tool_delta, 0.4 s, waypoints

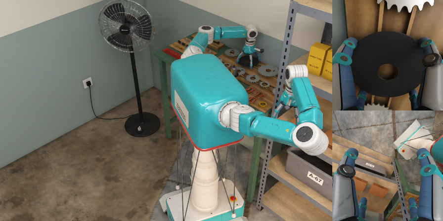R 453 1003 1132, 0 100 0, -31 0 95, 126, tips 0 -73 123, 72 0 123, 0 72 123, -72 0 123. L 456 1251 1966, 0 100 1, 7 1 -100, 126, tips 0 73 122, 73 0 122, 0 -73 122, -73 0 122. Base. Camera 1263, -4 64 77, 100 7 0

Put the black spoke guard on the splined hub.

R500500500i500500500r500500500 L500499471500500500489t500491503i484500505m500516505r516500505 B500500500
